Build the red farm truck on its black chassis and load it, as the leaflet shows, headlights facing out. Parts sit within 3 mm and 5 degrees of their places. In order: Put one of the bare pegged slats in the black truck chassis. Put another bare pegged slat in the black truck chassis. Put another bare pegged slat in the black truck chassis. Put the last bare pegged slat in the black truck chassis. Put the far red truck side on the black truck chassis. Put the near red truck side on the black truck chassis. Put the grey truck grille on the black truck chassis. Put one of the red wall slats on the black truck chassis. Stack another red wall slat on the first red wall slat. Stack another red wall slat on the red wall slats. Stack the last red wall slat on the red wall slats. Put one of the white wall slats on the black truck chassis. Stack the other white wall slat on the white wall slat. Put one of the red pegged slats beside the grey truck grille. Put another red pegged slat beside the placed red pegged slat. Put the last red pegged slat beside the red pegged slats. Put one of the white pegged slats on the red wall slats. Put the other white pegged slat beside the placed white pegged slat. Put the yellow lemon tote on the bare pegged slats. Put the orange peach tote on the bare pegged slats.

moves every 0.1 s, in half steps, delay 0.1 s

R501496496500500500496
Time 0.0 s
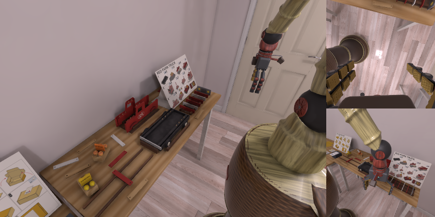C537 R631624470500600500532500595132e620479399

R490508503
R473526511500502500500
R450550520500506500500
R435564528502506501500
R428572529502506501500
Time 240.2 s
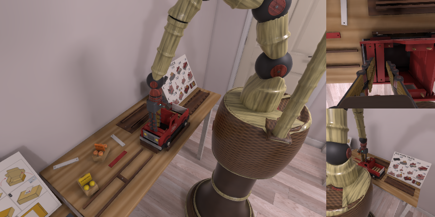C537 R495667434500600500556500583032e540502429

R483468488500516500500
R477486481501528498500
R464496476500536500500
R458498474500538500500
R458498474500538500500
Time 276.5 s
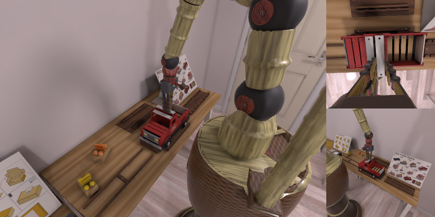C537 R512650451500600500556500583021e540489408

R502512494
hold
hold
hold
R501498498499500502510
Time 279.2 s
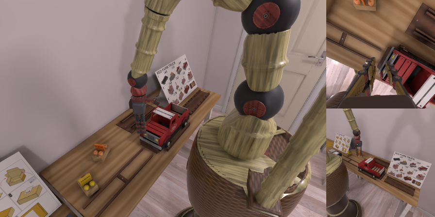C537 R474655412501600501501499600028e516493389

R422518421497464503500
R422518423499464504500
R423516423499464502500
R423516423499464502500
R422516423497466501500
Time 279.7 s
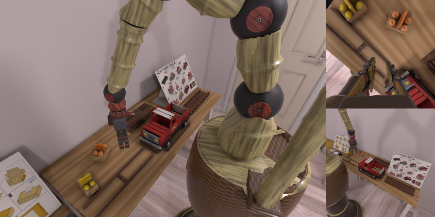C537 R454660393501600501470499595028e503499378

R422518423497466501500
R422518423497464501500
R423518423497464501500
R423516423499464504500
R425516426499466504500
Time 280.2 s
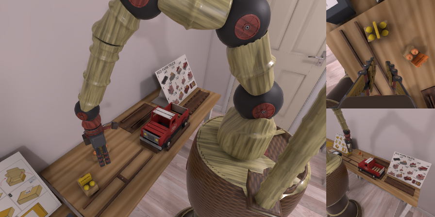C537 R432665371501600501440500580028e492508367

R430514430497466501500
R440512442497472501500
R456508457499480502500
R478502477499490504500
R494496494
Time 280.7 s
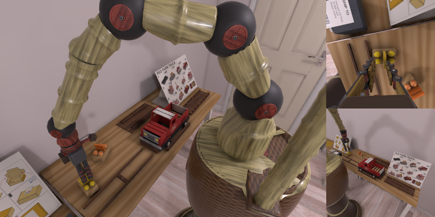C537 R420668359501600501426500568028e485515359

hold
hold
hold
hold
hold
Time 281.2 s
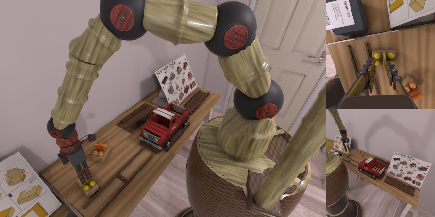C537 R420668359500600500426500568028e485515359

R501498503
hold
hold
hold
R496512511500502500500
R491528520500506500500
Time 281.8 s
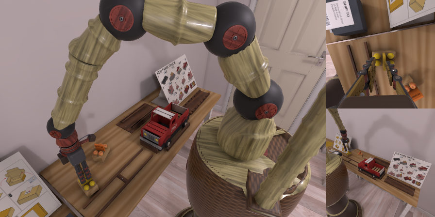C537 R420669359500600500426500568028e484516359

R491540518
R497538509
R502522501
R504504499
hold
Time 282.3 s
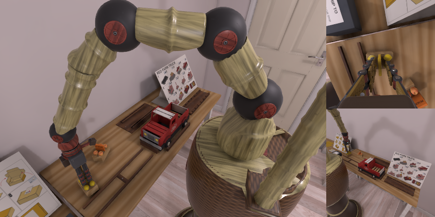C537 R418677362500600500428500570028e481522361

hold
hold
R501498503500500500472
hold
hold
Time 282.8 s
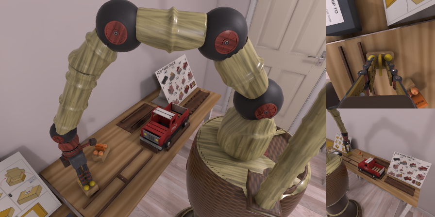C537 R418677362500600500428500570028e481522361

hold
hold
hold
hold
hold
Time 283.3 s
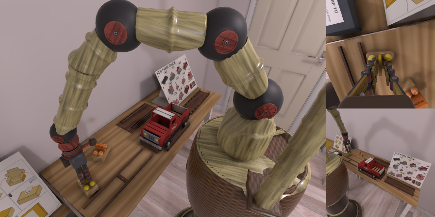C537 R418677362500600500428500570008e481522361

hold
hold
R507486505
R513470511
R528456527500498500500
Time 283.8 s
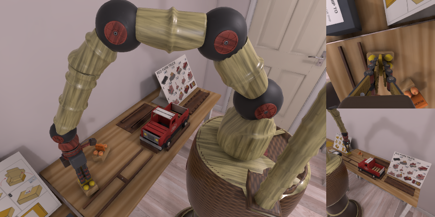C537 R419676363500600500428500570007e482520361

R548454549
R567456569498496499500
R574456578
R576456578501496498500
R576458578503496499500
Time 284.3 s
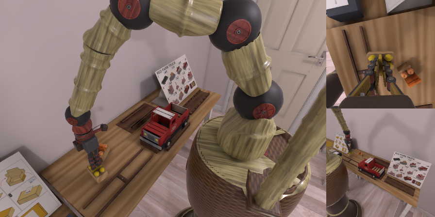C537 R432665377499600499427500568007e493507371

R577458577
R576458578501496498500
R575456580501496498500
R577456581501496498500
R578456579501496498500
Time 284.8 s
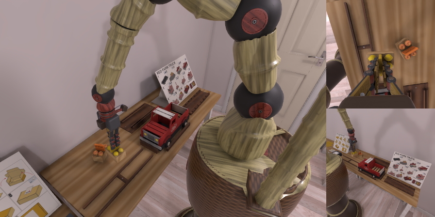C537 R451655397499600499424500566007e507496381

R576456578501496498500
R576456578501496498500
R576456578503496499500
R576458578503496499500
R576458578501496496500
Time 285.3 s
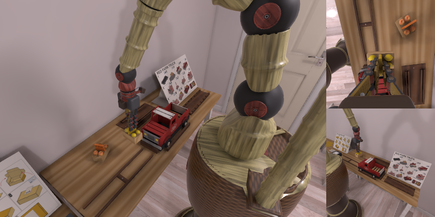C537 R470645416499600499422499563007e522487389

R578456579501496496500
R575456580501496498500
R576458578501496498500
R575460580503496499500
R577466581503496499500
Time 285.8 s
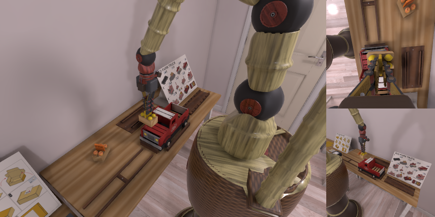C537 R490634438499600499420500560007e536481394

R579472582501496498500
R581478582501496496500
R578482584501496496500
R576498578503496499500
R569524569503496499500
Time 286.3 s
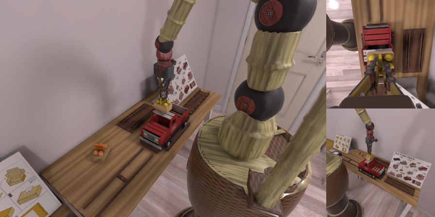C537 R508630457500600499418500557007e546481402

R552558551
R527588527
R508602507
R501596498
R499578496
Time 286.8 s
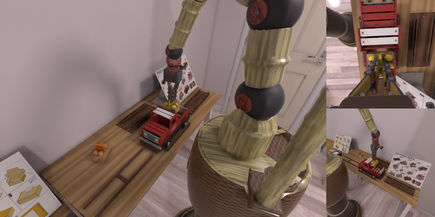C537 R517648466500600499417501556007e543493417

R501562496
R501540496
R501518498
hold
hold
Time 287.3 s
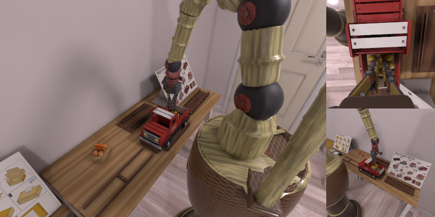C537 R517660466500600500417500556007e540499421

hold
hold
hold
R501496496
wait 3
R501508496
R499518496501500498500
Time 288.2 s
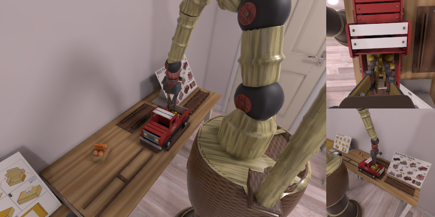C537 R517660466500600500417500556007e540499422

R500520494
R501512496
R501504496
hold
hold
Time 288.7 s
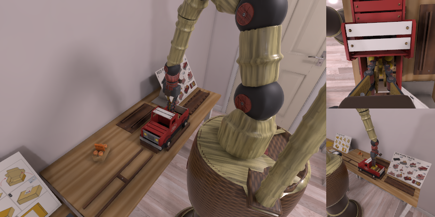C537 R516664466501600500417501556007e539502423

R501500498502500501519
hold
hold
hold
hold
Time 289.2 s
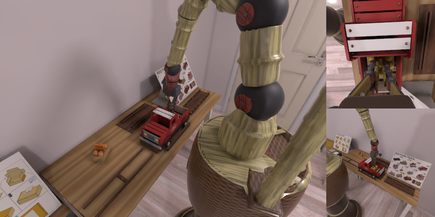C537 R516665465501600501417500556009e539502423

hold
hold
hold
hold
hold
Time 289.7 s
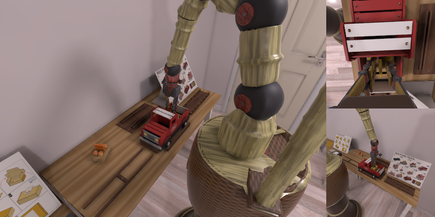C537 R516665465501600501417500556026e539502423

R501474498
R501450496
R498426495500500500500
R490422486498504499500
R457430472500514500500
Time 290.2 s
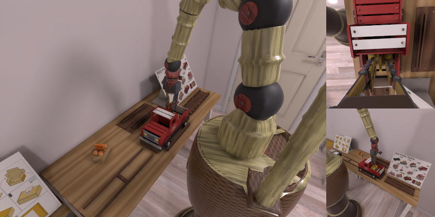C537 R516655465501600501417500556026e541494416

R427452455500524500500
R407478441498532499500
R399496438498536499500
R400510436497536501500
R403514438499534502500
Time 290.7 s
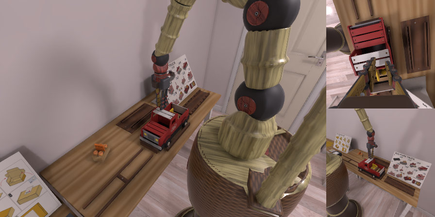C537 R496647453502600501433501574026e531491407

R405520438499534502500
R405524438499534504500
R403526438499534504500
R402528437499536504500
R400528436499536502500
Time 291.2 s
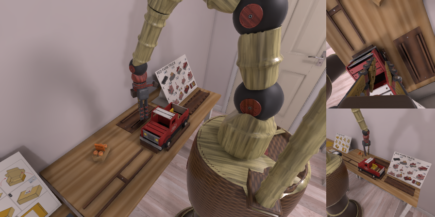C537 R472653438501600500458500591026e515498401

R402528437499534502500
R402528437499534502500
R403528438499534504500
R403528438499536504500
R403528439499536504500
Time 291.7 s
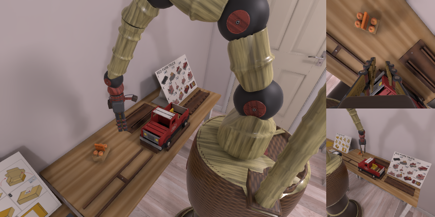C537 R446661423501600500487500599026e499507394

R403528439499536502500
R408528441499534502500
R422522451499528502500
R443516464499520504500
R471506481
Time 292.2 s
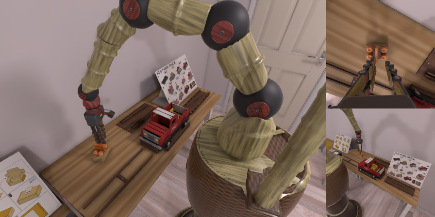C537 R424668409501600500515500599026e487518387

R493500495499504502500
R504498501
hold
R502498501
hold
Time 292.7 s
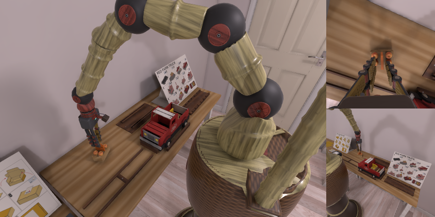C537 R421669407500600500518500598026e486519386

hold
R503496503
hold
R503496503
hold
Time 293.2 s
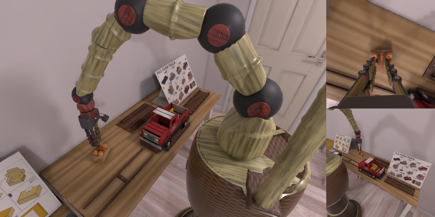C537 R421669407500600500518500598026e486519386

hold
R503516503
R504534508500502500500
R506544506
R502536505499502502500
R502520501
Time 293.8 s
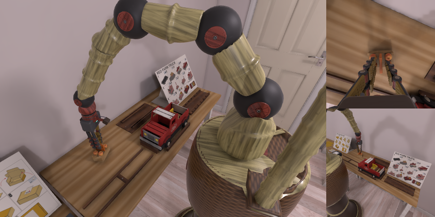C537 R421676408501600500519500598026e484524388

hold
hold
hold
hold
R501498503500500500474
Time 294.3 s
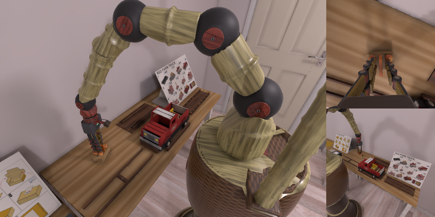C537 R421677408500600500519500598026e484525388

hold
R504496501
hold
hold
hold
